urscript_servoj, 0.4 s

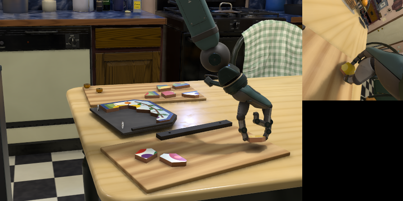R joints 10 94 59 -13 -24, 699 -113 793, 4 -25 -97, 99 15 0, 24, tips 16 19 124, 16 73 125, 6 44 63. Torso joints 877. Base. Camera 409 -1138 1198, 1 96 -29, 100 0 2
servoj([0.1752, 1.6441, 1.0322, -0.2249, -0.4159])
rq_move(190)
set_thumb([0.016, 0.019, 0.124])
set_index([0.016, 0.073, 0.125])
set_middle([0.006, 0.044, 0.063])
set_torso([0.877])
set_base([0.000, 0.000, 0.0000])

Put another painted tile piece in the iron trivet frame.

servoj([0.1260, 1.4626, 1.4421, -0.4690, -0.4775])
rq_move(231)
set_thumb([0.016, 0.033, 0.122])
set_index([0.017, 0.060, 0.122])
set_middle([0.006, 0.045, 0.063])
set_base([0.000, 0.000, 0.0004])
